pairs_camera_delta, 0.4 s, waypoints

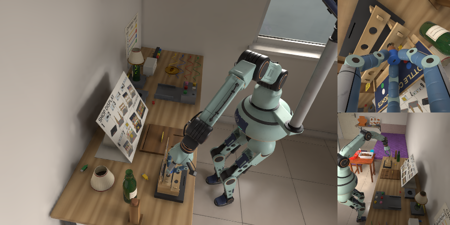R 11 234 957, -38 68 63, -92 -34 -18, 18, tips 0 -16 147, 15 8 147, -15 9 146. Base. Camera 971, 9 -75 -66

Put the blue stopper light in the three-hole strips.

position x=-3 y=+7 z=+7 grip=-15 thumb thumb_x=+0 thumb_y=+8 thumb_z=-4 index index_x=-11 index_y=-7 index_z=-6 middle middle_x=+9 middle_y=-5 middle_z=-4 | base forward=+0 left=+0 turn_left=+0.0
